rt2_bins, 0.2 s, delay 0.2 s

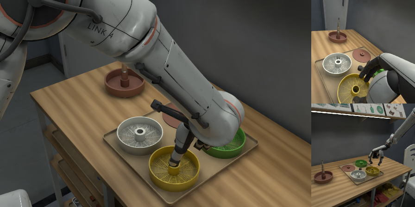R 565 194 852, -22 20 -96, 72 70 -2, 57, tips 22 26 177, 33 105 178, 9 104 178, -14 57 94, -30 56 84. Camera 225 -346 1499, 35 71 -61, 91 -42 3

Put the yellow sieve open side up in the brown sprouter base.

0 128 131 125 129 128 129 169 128 126 129 128 129 129 128 131 129 128 128 129 128 128 129
